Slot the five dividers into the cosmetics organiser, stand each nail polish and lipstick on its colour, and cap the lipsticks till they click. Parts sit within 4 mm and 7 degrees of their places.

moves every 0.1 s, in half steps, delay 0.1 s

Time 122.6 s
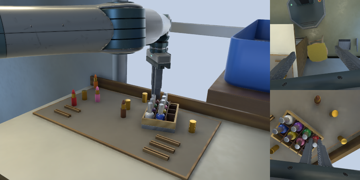C521 R522589454502600499473501596015e492516374 L344529439500600500407500538128e274475486

R496500498500500500510
R496500498500500500508
hold
hold
R498492499
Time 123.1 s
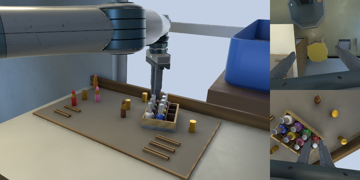C521 R522590454502600499473501596023e492517374 L344529439500600500407500538128e274475486

R498474499
R498452499502500501500
R496428498
R489418495502500501515
R461434485
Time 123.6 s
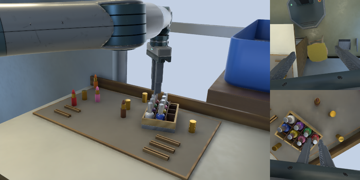C521 R521578454501600501473500596038e492513373 L344529439500600500407500538128e274475486

R427460472
R405494462
R395520459499500502500
R395538459
R401544462
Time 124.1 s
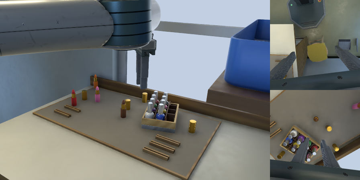C521 R503579447501600501473500596038e495513361 L344529439500600500407500538128e274475486

R420544468e504510476
R440538477e503510484
R465524486e501508492
Re500504500
R493502497
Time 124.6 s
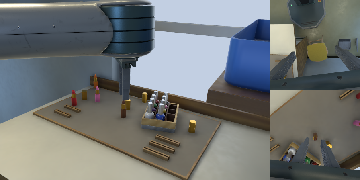C521 R492586442501600500473500596038e495515357 L344530439500600500407500538128e275475486

hold
hold
R498524499
R498546499
R498556499
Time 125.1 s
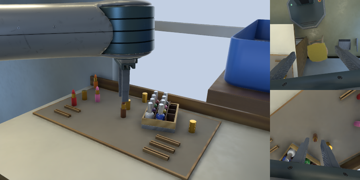C521 R492590442500600500473500596038e495516357 L343529439500600500407500538128e275475486

R498544499
R498526499
hold
hold
hold
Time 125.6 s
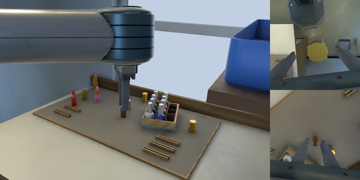C521 R492596442500600500473500596038e495518357 L344529439500600500407500538128e275475486

R498498499500500500462
hold
hold
hold
R496492498
R500472500
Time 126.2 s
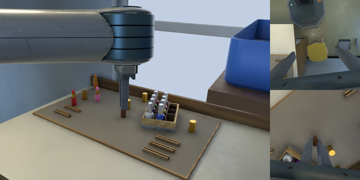C521 R492596442500600500473500596015e495518358 L344529439500600500407500538128e274475486

R506446501500504500500
R527416499500506500500
R548398495500510500500
R575394494500512500500
R593404494500514500500e497468512
